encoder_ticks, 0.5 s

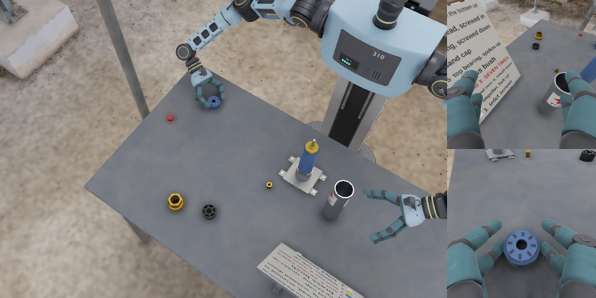R joints -21 61 0 60 134 -83 -33, 317 -453 35, 29 81 -50, 94 -34 0, 52, tips 19 -34 131, 19 35 132, -19 34 131, -19 -33 131. L joints 6 52 10 112 96 -70 51, 502 261 302, 50 -71 -50, -82 -58 0, 112, tips 19 66 131, 19 -66 131, -19 -66 131, -19 66 131. Torso joints 758. Base. Camera 1036 175 1477, -35 -29 -89, -59 81 -3
1808,2746,2051,2729,3577,1101,1671,52,19,-34,131,19,35,132,-19,34,131,-19,-33,131,2120,2641,2166,3325,3141,1247,2627,112,19,66,131,19,-66,131,-19,-66,131,-19,66,131,758,0,0,2048

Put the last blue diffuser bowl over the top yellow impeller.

1795,2751,2061,2738,3582,1103,1673,46,19,-32,130,19,31,131,-19,31,131,-19,-30,131,2120,2641,2166,3324,3141,1247,2627,112,19,66,131,19,-66,131,-19,-66,131,-19,66,131,758,0,0,2048
